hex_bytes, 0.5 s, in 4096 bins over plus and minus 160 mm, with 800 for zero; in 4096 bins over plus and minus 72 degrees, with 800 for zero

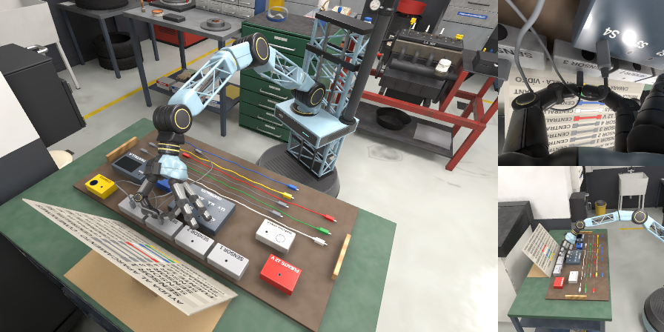R -217 630 450, -8 71 -70, 98 -5 -17, 4, tips 0 -16 158, 30 127 155, 0 11 161, -30 109 170. Base. Camera 704, 3 68 73, 100 -5 0

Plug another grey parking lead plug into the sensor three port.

8157F4812800800800FFF800800800800800800800800800800800800800800800
